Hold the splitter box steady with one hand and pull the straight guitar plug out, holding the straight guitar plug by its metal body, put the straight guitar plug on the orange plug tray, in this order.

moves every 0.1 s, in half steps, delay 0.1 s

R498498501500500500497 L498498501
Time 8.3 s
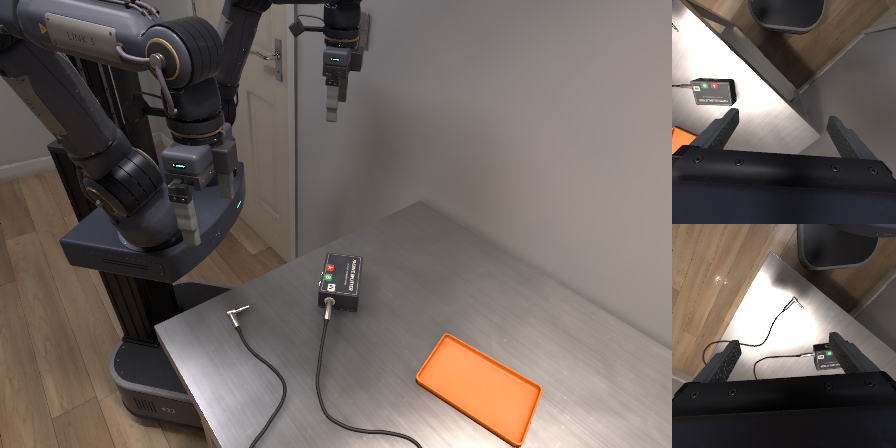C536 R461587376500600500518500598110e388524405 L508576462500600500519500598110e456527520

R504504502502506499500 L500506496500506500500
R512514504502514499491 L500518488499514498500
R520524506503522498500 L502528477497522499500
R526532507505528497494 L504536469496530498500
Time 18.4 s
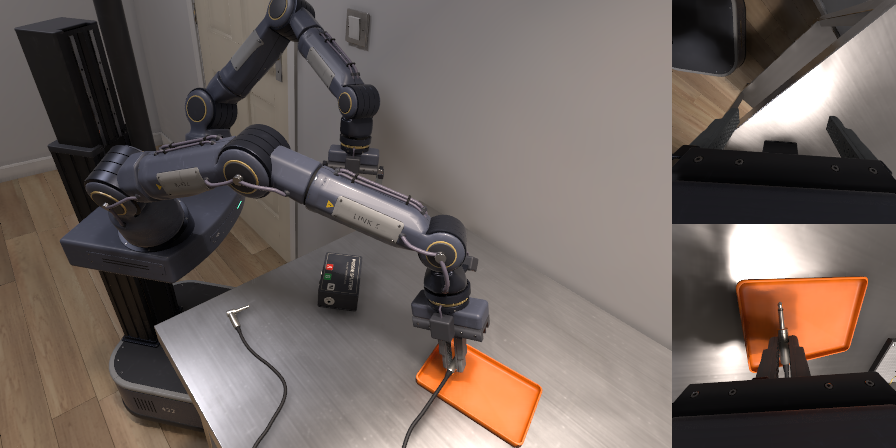C536 R561644354524594475580467450011e475572396 L518628452499599486599500488109e478541522

R496496500
hold
hold
R498498501 L498500501
hold
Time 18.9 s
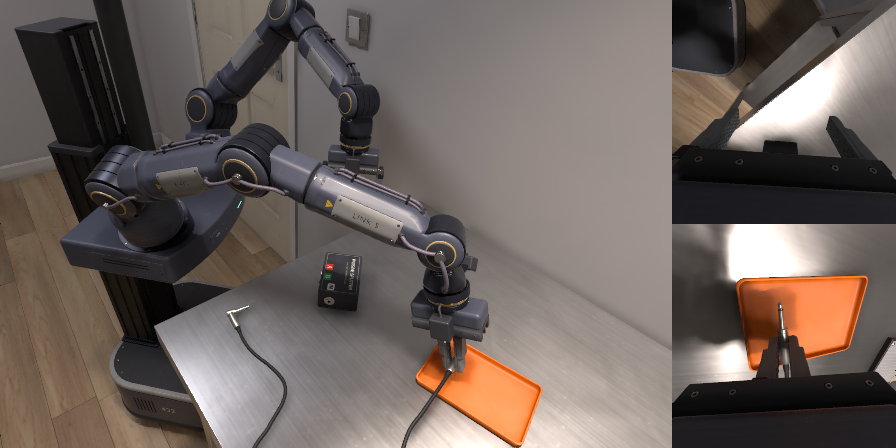C536 R561643354524594475580467450011e474572396 L518628452499599486599500488109e478541522

R500504500
R506516499
R508520497 L498498501
R506516499
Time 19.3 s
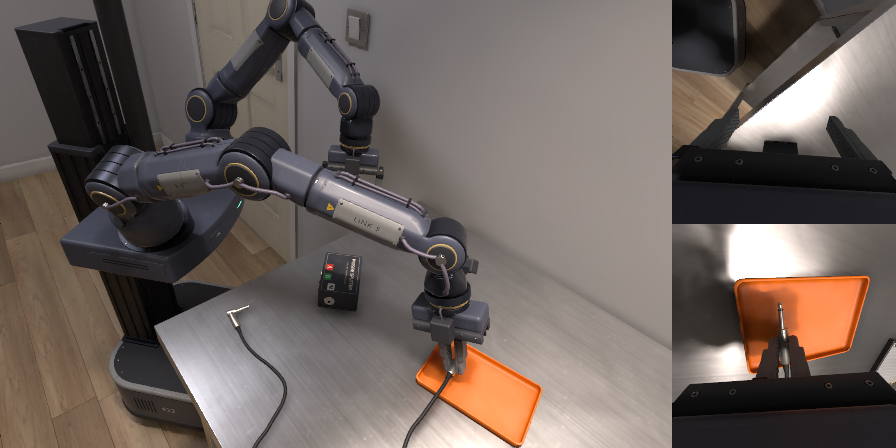C536 R562646354523594475580467450011e476576395 L518628452499599486599500488109e478541521

R503508501500500500515
hold
hold
hold
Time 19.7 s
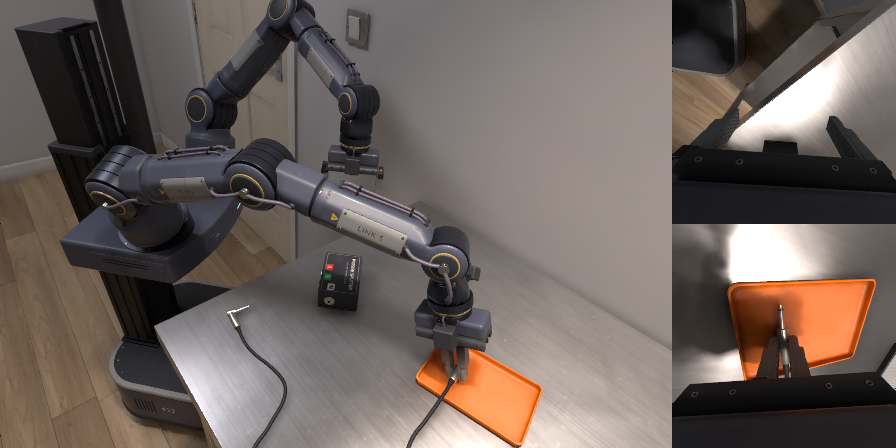C536 R563648353523594475580467450021e477578395 L518628452499599486599500488109e478541521

hold
hold
R495488503
R491472508
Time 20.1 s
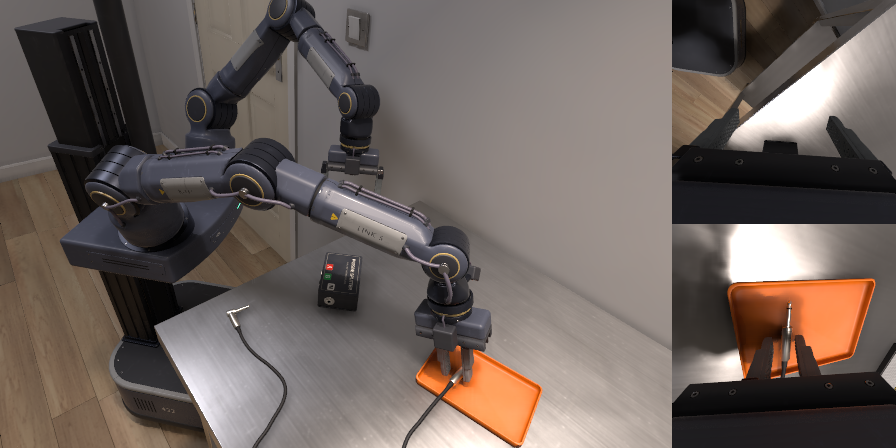C536 R563648353523594475580467450026e476577395 L518628452499599486599500488109e478541521

R486452516499500498516
R479436527
R475426532500500500535
R474428535
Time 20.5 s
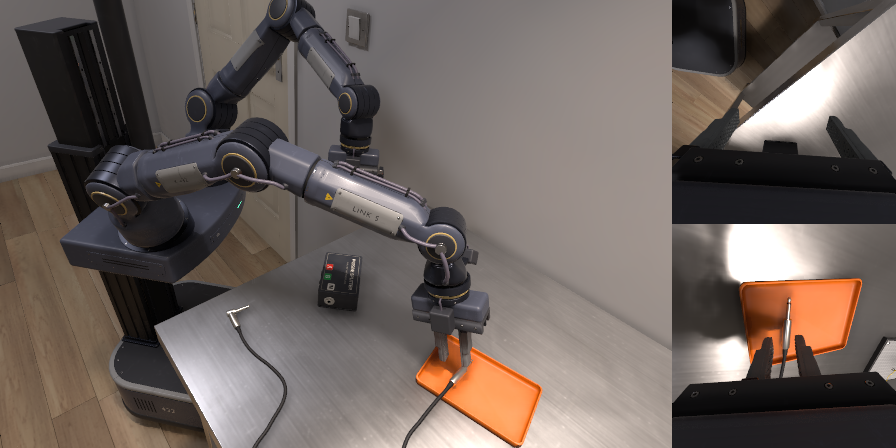C536 R559635358524594475579466450039e471564398 L518628452499599486599500488109e478541521

R477438531501500502531
R482456523
R488472515
R494488506
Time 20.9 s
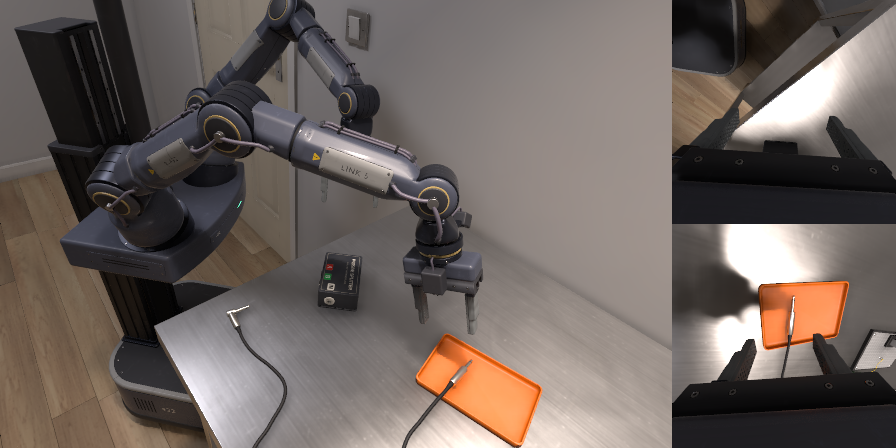C536 R555625363524594475580467450070e467556401 L518628452499599486599500488109e478541521

hold
hold
hold
hold
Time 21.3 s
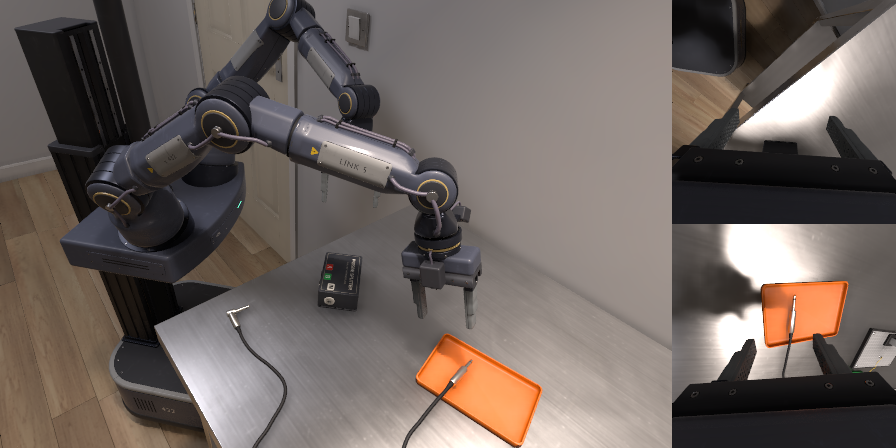C536 R555625363523594475580467450070e467556401 L518628452499599486599500488109e478541521

hold
R499498503
hold
hold
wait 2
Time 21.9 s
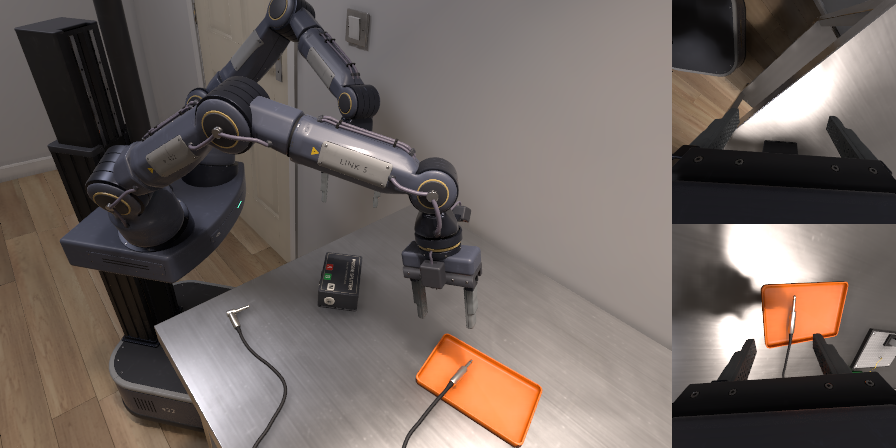C536 R555625363523594475580467450070e467556401 L518628452499599486599500488109e478541521

hold
hold
hold
hold
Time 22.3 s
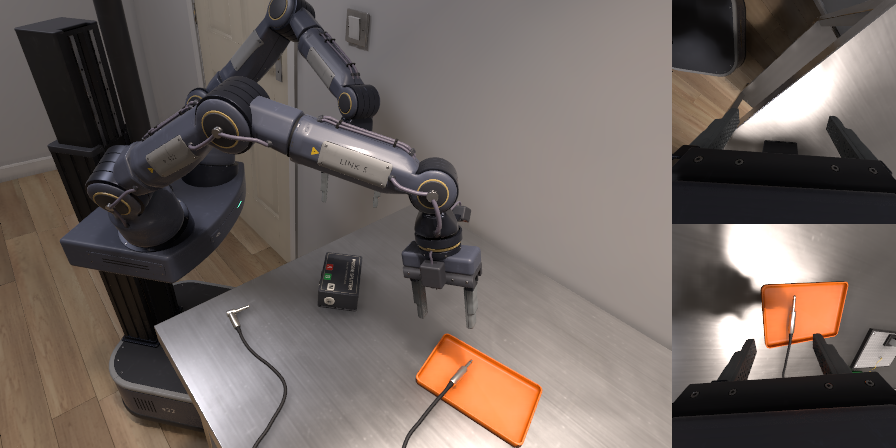C536 R555625363523594475580467450070e467556401 L518628452499599486599500488109e478541521

hold
hold
hold
hold
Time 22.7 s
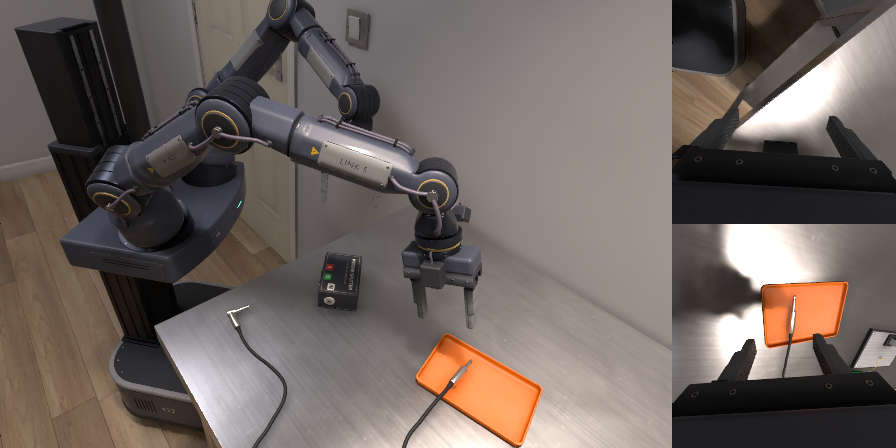C536 R555625363523594475580467450070e467556401 L518628452499599486599500488109e478541521

done
